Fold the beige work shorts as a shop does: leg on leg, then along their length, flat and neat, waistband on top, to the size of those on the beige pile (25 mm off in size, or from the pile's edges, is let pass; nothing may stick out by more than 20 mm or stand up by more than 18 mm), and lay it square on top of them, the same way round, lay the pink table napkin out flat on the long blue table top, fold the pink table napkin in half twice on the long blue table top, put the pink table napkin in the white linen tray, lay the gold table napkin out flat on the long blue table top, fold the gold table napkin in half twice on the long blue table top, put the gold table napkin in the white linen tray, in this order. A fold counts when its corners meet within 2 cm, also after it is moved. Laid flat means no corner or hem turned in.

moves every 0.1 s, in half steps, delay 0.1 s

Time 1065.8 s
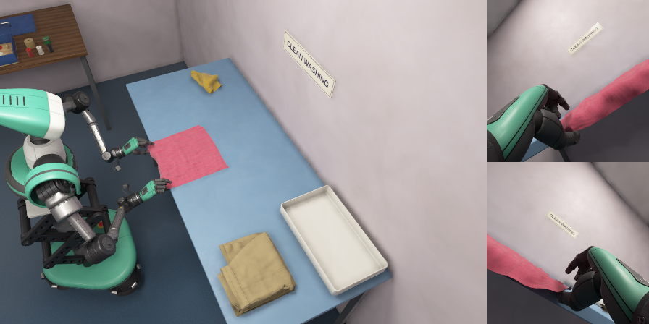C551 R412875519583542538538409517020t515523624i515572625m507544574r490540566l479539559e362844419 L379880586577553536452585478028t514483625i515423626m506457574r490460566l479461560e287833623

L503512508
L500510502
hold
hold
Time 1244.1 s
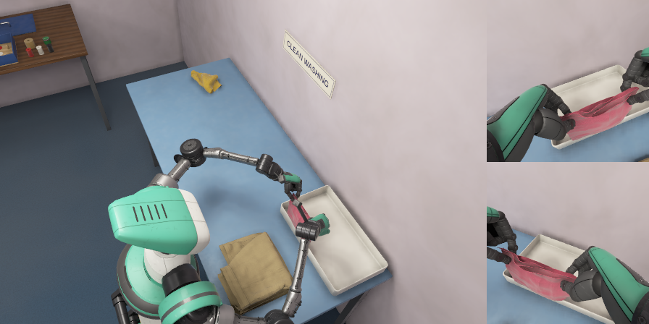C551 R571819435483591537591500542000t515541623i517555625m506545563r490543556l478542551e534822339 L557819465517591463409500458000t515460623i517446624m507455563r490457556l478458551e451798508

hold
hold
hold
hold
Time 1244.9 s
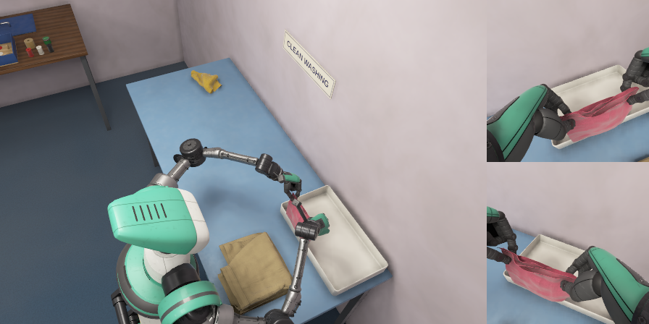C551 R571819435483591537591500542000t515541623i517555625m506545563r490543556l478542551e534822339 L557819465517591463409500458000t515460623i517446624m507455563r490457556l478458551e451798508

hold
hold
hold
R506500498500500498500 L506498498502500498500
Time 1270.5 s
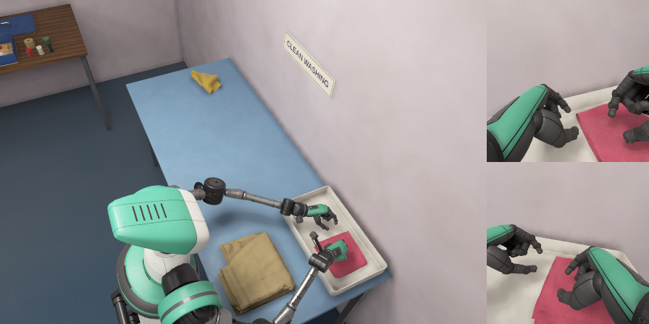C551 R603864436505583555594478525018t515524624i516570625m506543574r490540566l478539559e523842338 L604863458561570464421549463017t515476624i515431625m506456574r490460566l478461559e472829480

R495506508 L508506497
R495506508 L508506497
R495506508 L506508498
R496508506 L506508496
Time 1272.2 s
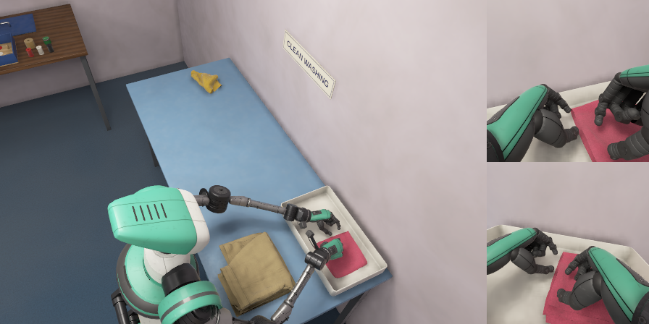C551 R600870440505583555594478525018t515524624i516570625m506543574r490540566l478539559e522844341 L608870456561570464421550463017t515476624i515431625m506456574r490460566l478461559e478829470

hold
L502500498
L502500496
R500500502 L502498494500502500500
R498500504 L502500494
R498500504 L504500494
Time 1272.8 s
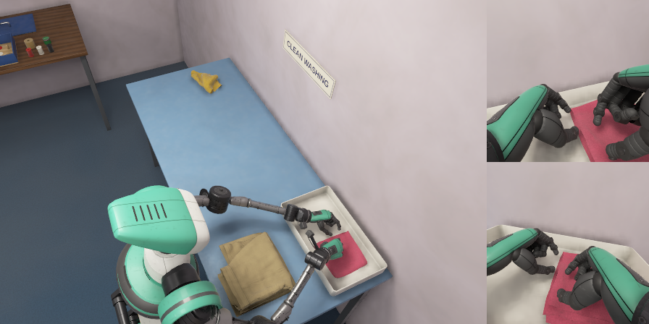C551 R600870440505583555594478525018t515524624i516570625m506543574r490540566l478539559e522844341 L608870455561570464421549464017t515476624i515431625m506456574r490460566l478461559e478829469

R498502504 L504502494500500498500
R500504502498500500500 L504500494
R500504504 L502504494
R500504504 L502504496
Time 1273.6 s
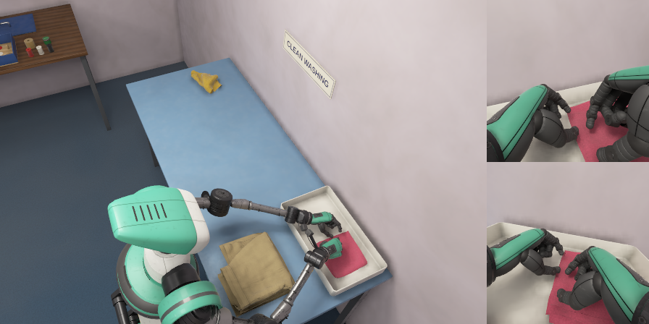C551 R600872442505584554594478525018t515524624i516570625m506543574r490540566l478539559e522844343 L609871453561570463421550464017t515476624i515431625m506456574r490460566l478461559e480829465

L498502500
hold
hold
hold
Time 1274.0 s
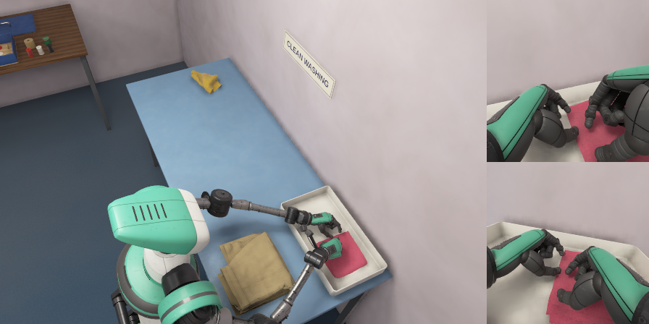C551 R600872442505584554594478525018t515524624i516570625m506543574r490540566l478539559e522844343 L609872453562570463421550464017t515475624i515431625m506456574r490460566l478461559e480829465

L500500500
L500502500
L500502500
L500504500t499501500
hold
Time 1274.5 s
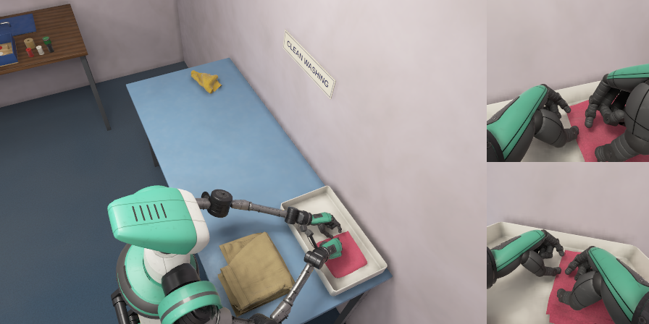C551 R600872442505584554594478525018t515524624i516570625m506543574r490540566l478539559e522844343 L609872453561570463421550464016t516475624i515431625m506456574r490460566l478461559e480829465

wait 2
Lt498503500
L500504500
hold
Lt497504501
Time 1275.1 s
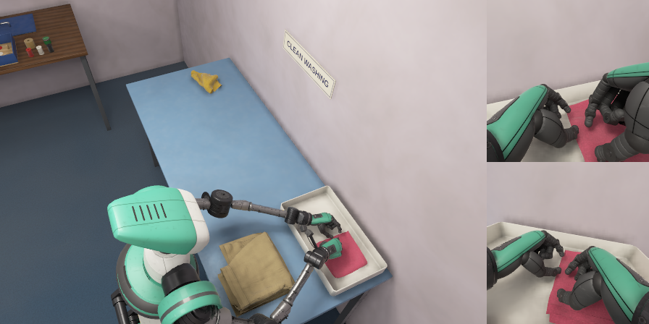C551 R600872442505584554594478525018t515524624i516570625m506543574r490540566l478539559e522844343 L609872453561570463421550464015t516474624i515431625m506456574r490460566l478461559e480829464

L500502502
Lt497505501
Lt497505501
Lt497505501
Lt497506501
hold
Lt496506501
hold
Lt496507501
R500502502 Lt496507500
hold
R500502500
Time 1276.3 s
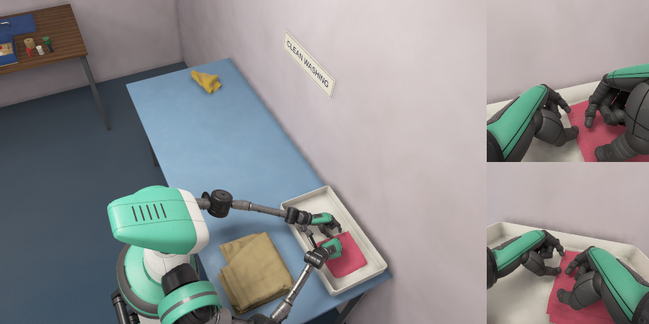C551 R600872442505584554594478525018t515524624i516570625m506543574r490540566l478539559e522844343 L609872453562570463421550464016t515475625i515431625m506456574r490460566l478461559e480829464

hold
R500502500 Lt496507501
hold
hold
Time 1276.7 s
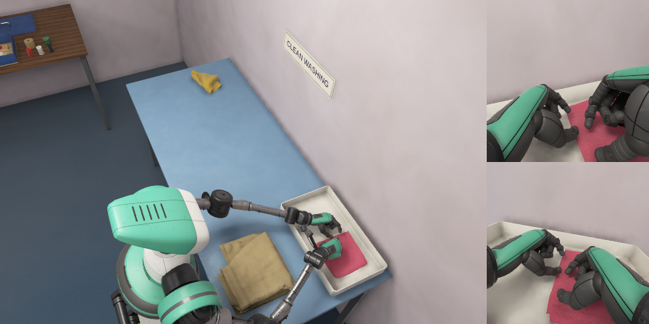C551 R600873442505584554594478525018t515524624i516570625m506543574r490540566l478539559e522845343 L609872453562570463421550464016t515475624i515431625m506456574r490460566l478461559e480829464

Lt496508501
R502502500 L498504502
hold
hold
Lt496507500
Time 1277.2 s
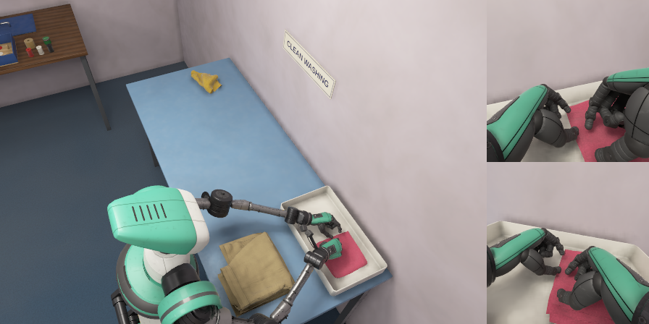C551 R600873442505584554594478525018t515524624i516570625m506543574r490540566l478539559e522845343 L609872453562570463422550464017t515476625i515431625m506456574r490460566l478461559e480829465

L500504500
hold
R498500500
R498500498
R498502496
R498502496
R496500498
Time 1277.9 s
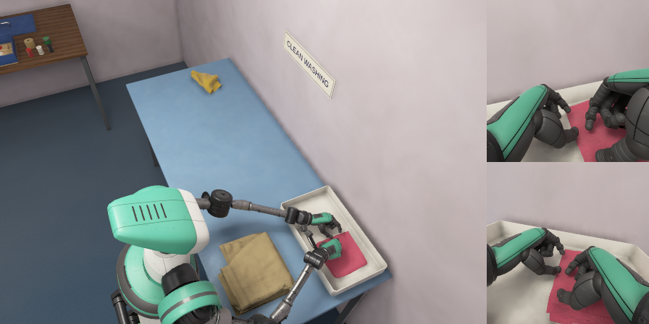C551 R600873442505584554594478525018t515524624i516570625m506543574r490540566l478539559e522845343 L609872453562570463421550464017t515476624i515431625m506456574r490460566l478461559e480829464

R496500498
Lt497506501
R498500496
hold
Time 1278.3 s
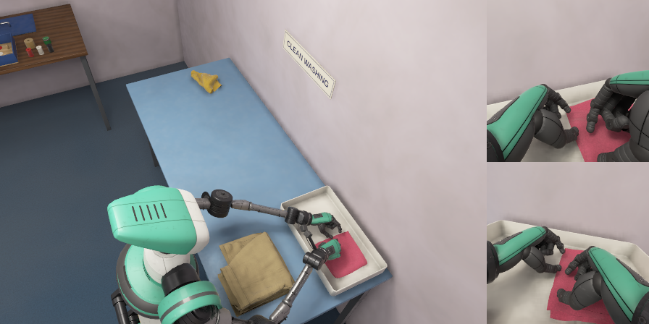C551 R599873441505584554594478525018t515524624i516570625m506543574r490540566l478539559e521845342 L609872453562570463421550464017t515476624i515431625m506456574r490460566l478461559e480829464

hold
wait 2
R500502500
hold
R500502500 Lt497506501
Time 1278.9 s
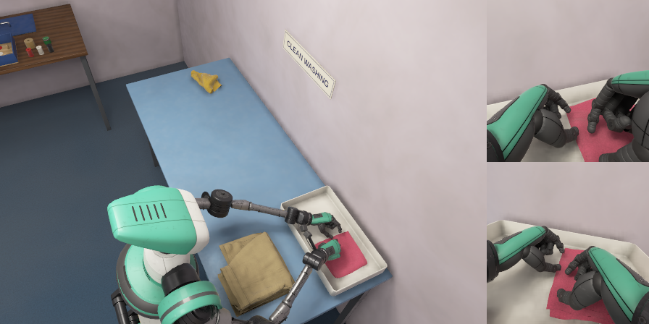C551 R599873441505584554594478525018t515524624i516570625m506543574r490540566l478539559e521845341 L609872453562570463421550464017t515476625i515431625m506456574r490460566l478461559e480829465

R500502500
Lt497505500
hold
R500502500 L500504502
hold
Lt498505501
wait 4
R500502500
R498502500 Lt497505500
R498502498
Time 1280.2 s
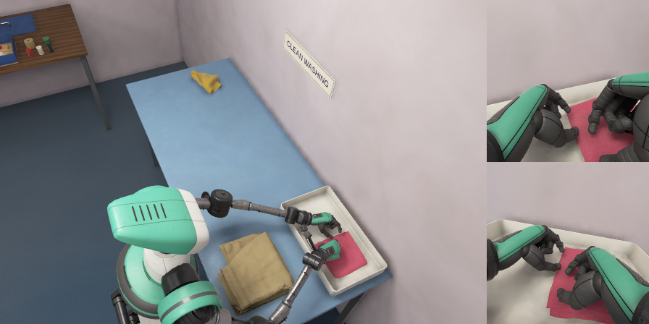C551 R598874441505584554594478525017t515525624i516570625m506543574r490540566l478539559e521846341 L609872453562570463421550464017t515476625i515431625m506456574r490460566l478461559e480829465

R498500498t499499501
R496500498 Lt497504500
hold
R498502498t499498500
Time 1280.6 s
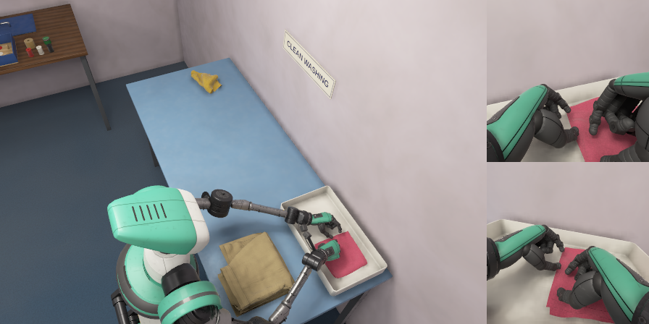C551 R598874440505584554594478525016t515526625i516570625m506543574r490540566l478539559e521846341 L609872453562570463421550464017t515476624i515431625m506456574r490460566l478461559e480829465

R498502498t499497500
hold
Rt498496500
Rt498495500
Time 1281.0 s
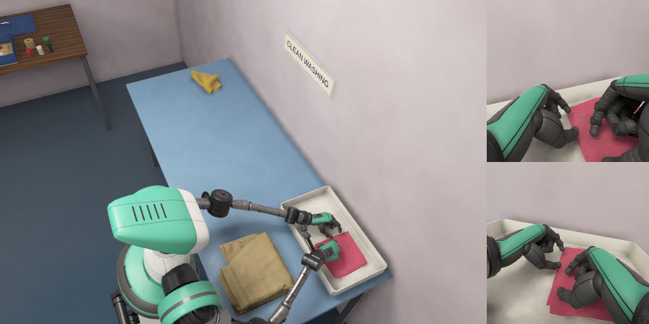C551 R597874440505584554594478525016t516526624i516570625m506543574r490540566l478539559e520846340 L609872453561570463421550464017t515476624i515431625m506456574r490460566l478461559e480829465

hold
Lt497503501
R498500500
Rt498496501
R498500498t498496501
R498502498
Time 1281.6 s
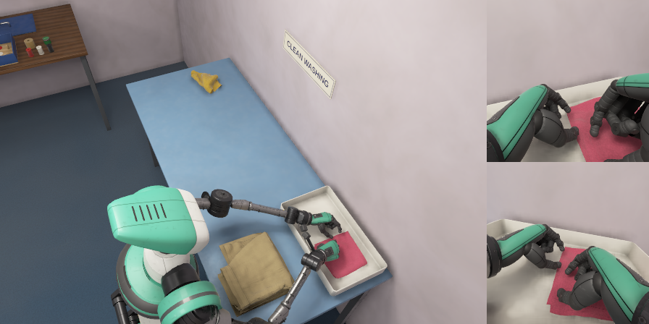C551 R597874440505584554594478525017t515524624i516570625m506543574r490540566l478539559e520846340 L609872453561570463421550464017t515476625i515431625m506456574r490460566l478461559e480829465

R498502498
Lt497503500
R498502498
hold
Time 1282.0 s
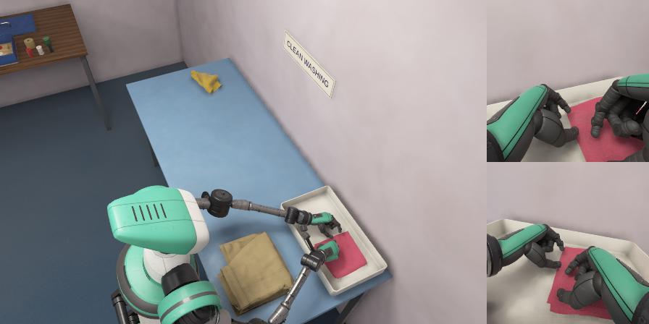C551 R597874440505584554594478525017t515525624i516570625m506543574r490540566l478539559e520846340 L609872453561570463421550464017t515476625i515431625m506456574r490460566l478461559e480829465

hold
Lt497503500
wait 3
R502500502t498495500 Lt497503500
R504500502
R504502504
R504502504 L500504500
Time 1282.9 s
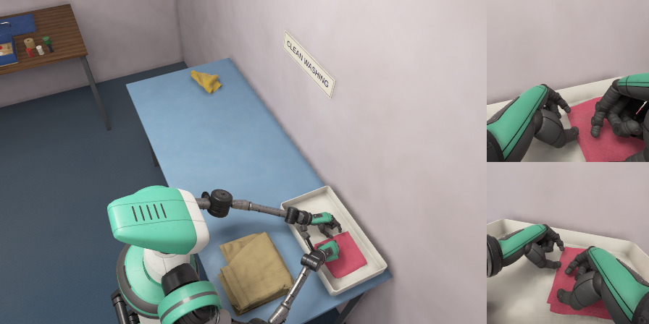C551 R597873440505584554594478525019t515523624i516570625m506543574r490540566l478539559e520846340 L609872453561570463421550464017t515476624i515431625m506456574r490460566l478461559e480829465

R504502502t499498500
hold
R502502502t499500500 L500504502
Rt499501500
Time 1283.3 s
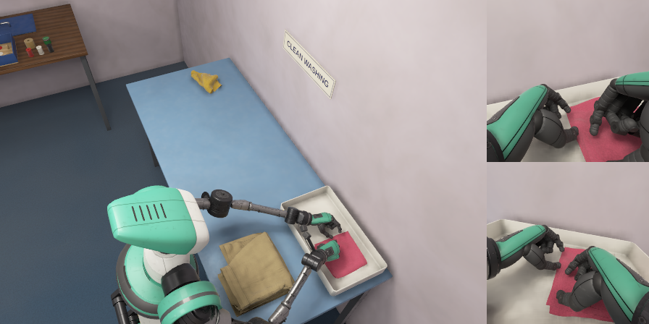C551 R597873440505584554594478525021t515521624i516570625m506543574r490540566l478539559e520846340 L609872453562570463421550464017t515476624i515431625m506456574r490460566l478461559e480829464

hold
Rt499502500
hold
R502500500 L500502502
R502498500t499501500
R502496500502500498500 L500500502
R504494502 L500498502t498503501
R504492502t500501500 L500498504
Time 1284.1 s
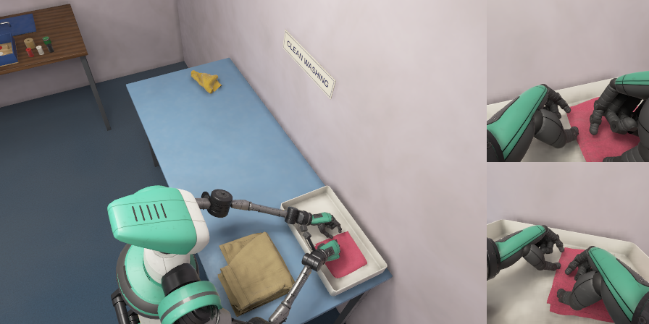C551 R598873440505584555594478525018t514524624i516570625m506543574r490540566l478539559e521846340 L609872453561570463421550464017t515476624i515431625m506456574r490460566l478461559e480829465

R504492504t501500500 L500498502
R504496504 L500498502
R506498504 L500498502
R506498504 Lt499501500
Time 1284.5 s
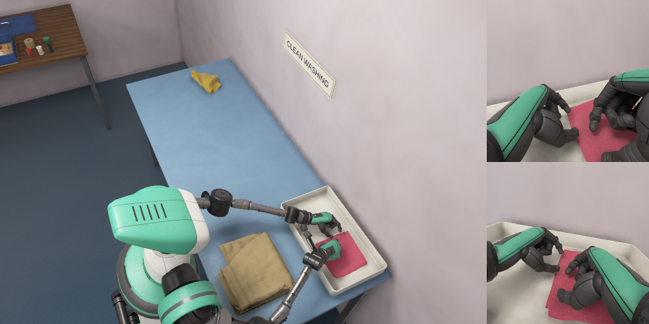C551 R599872441506583555594477525018t515524624i516570625m506543574r490540566l478539559e521846341 L609871454561570463421550464018t514477625i515431625m506456574r490460566l478461559e480829465

R506498504 L500500502
R506500504 Lt500500499
R506502504 L498502502
R504502504 Lt500500499
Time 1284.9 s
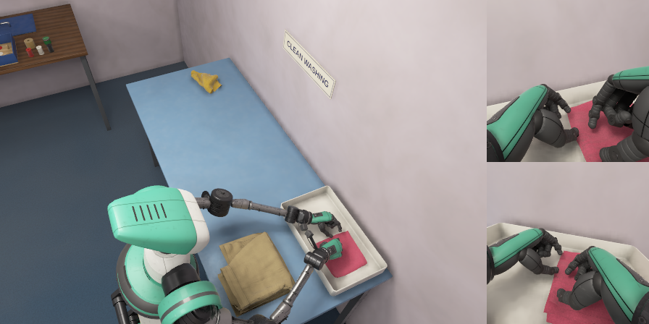C551 R600872441506583555594477525018t515524624i516570625m506543574r490540566l478539559e522845342 L609871454561570463421550464018t514477625i515431625m506456574r490460566l478461559e480829465

R504502504 Lt500499500
R506502504 L500500502
R504500504 L500502502
R504500504
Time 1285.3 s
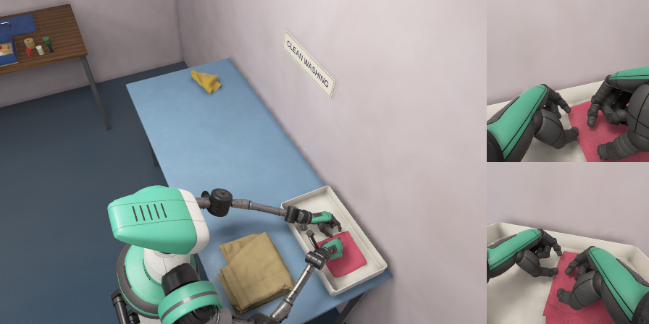C551 R602873442506583555594477525018t515524624i516570625m506543574r490540566l478539559e522844344 L609872455561570463421550464017t515476624i515431625m506456574r490460566l478461559e480829465

hold
R502500502 L500502502
Lt500501501
L500500500
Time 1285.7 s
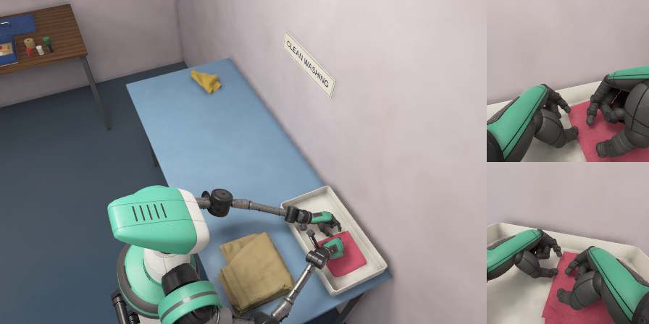C551 R602873443506583555594477525018t515524624i516570625m506543574r490540566l478539559e522844345 L609872455561570463421550464016t515475624i515431625m506456574r490460566l478461559e480828465

hold
hold
hold
L500502500t499502500
L500504500
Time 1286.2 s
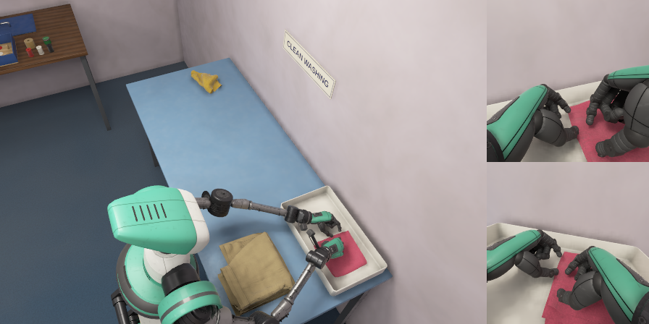C551 R602873443506583555594477525018t515524624i516570625m506543574r490540566l478539559e522844345 L609872455561570463421550464016t515475625i515431625m506456574r490460566l478461559e480828465

hold
Lt499503500
hold
L500504500t498504500
hold
Lt498505500
L500504500
Lt497506501
Lt497506501
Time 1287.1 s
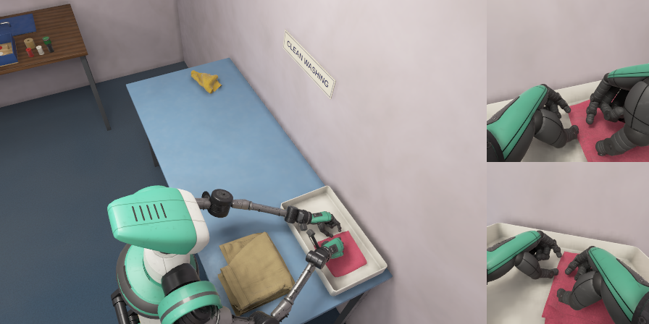C551 R602873443506583555594477525018t515524624i516570625m506543574r490540566l478539559e522844345 L609872455562570463421550464015t516474624i515431625m506456574r490460566l478461559e480829464

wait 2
Lt497507501
R500502500
Lt496508501
hold
R502502500
Lt496508501
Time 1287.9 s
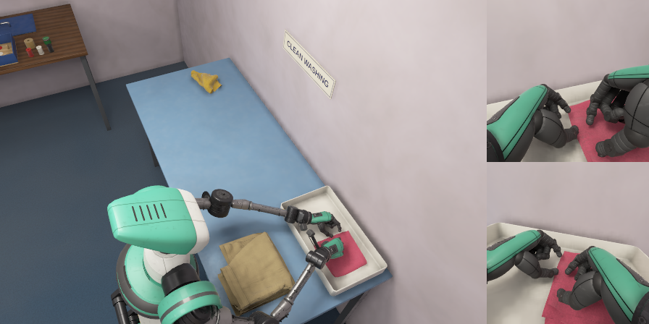C551 R602873443506583555594477525018t515524624i516570625m506543574r490540566l478539559e522844345 L609872455562570463421550464016t516474624i515431625m506456574r490460566l478461559e480828464

R500502502
Lt496509501
R500502500
hold
hold
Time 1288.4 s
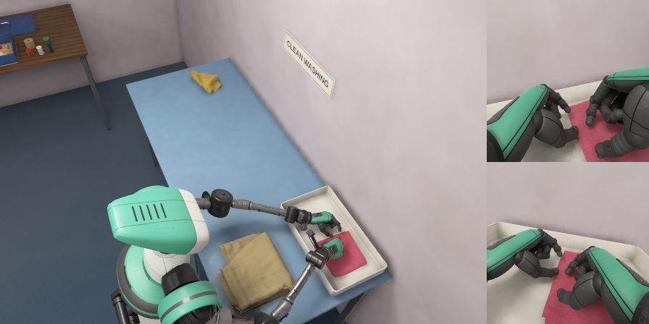C551 R602873443506583555594477525018t515524624i516570625m506543574r490540566l478539559e522844345 L609872455562570463422550464016t515475624i515431625m506456574r490460566l478461559e480828464

hold
Lt496510502
R500502500
Lt495510501
hold
R502502500
hold
Lt496511501
Rt499500500 L500504502
hold
L500506500
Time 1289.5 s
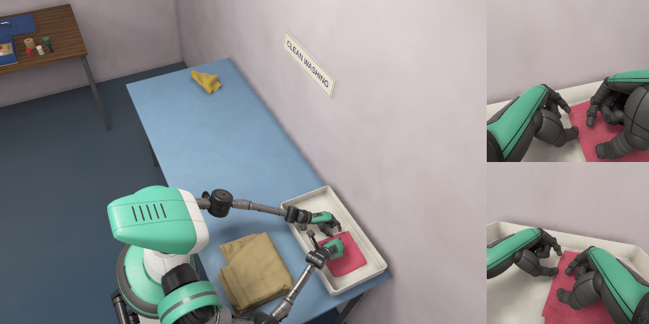C551 R602874443506583555594477525018t516524624i516570625m506543574r490540566l478539559e522844345 L609872455562570463422550464016t515475625i515431625m506456574r490460566l478461559e480828464

hold
Rt498500500 Lt496509500
L498506500
hold
hold
